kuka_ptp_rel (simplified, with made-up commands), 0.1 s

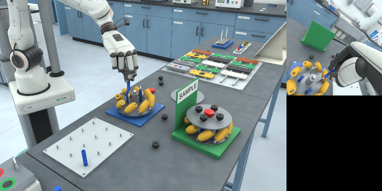R joints -41 1 110 -53 47 51, 552 323 181, 10 0 -99, 99 5 10, 2, tips 21 54 176, 34 77 178, 9 77 178, -14 61 80, -31 60 72. Torso joints 464. Camera 1399 -117 616, -75 45 -48, 53 85 -2

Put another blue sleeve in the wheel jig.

PTP_REL {A1 -0.26, A2 -0.09, A3 1.09, A4 -1.61, A5 -1.02, A6 2.33}
GRIP(0.0)
